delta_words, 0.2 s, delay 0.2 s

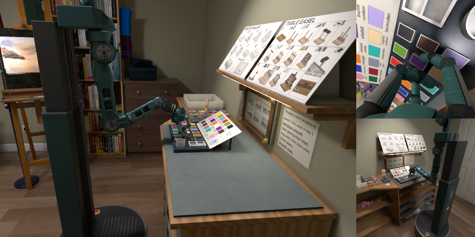R 70 488 1171, 45 89 6, -89 45 4, 36, tips 0 30 107, 17 10 151, -26 15 152. Base. Camera 1361, 1 32 95, 100 -3 0

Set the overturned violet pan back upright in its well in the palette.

R right 6 up 39 near 6 tipaway 9 cw 2 open 3t500500500i502501501m498500500 B500500500
